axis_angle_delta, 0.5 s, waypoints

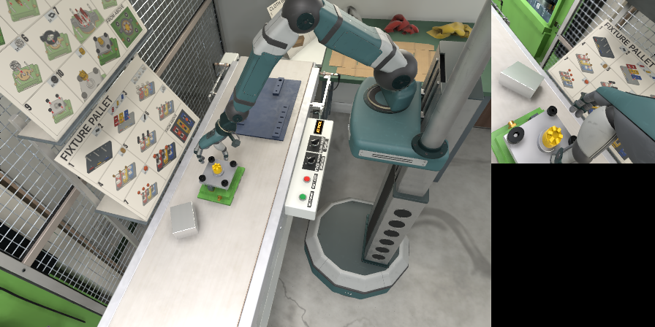R 601 222 161, -1 5 -100, 96 29 1, 71, tips 15 3 124, 24 90 125, 7 90 125. Base. Camera 157 843 1077, 28 -54 -79, -94 -31 -12

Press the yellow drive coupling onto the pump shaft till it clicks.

position: 0.7 -2.3 2.3; rotation: 0.53 0.09 -0.84 19.7; gripper: 7.2; thumb: 0.0 0.0 0.0; index: 0.0 0.0 0.0; middle: 0.0 0.0 0.0
